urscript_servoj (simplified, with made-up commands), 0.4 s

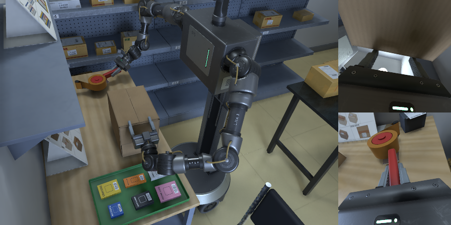R joints 48 79 -122 101 46 -4 -106, 431 -506 73, 86 23 -46, 25 -97 -2, 22. L joints 36 39 -52 84 -35 60 36, 486 120 233, -9 -96 27, 100 -10 0, 84. Torso joints 817. Base. Camera 807 938 1123, -36 -63 -68, -89 45 6
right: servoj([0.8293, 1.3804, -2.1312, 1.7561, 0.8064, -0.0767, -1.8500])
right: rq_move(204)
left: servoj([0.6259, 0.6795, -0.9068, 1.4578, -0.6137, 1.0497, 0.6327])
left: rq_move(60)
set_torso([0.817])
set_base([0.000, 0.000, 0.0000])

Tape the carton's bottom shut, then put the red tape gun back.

right: servoj([1.0463, 1.4569, -1.9826, 2.0760, 0.4017, -0.2754, -1.7567])
right: rq_move(255)
left: servoj([0.6308, 0.6828, -0.9190, 1.4499, -0.6187, 1.0475, 0.6241])
left: rq_move(58)
set_base([0.000, 0.000, -0.0001])
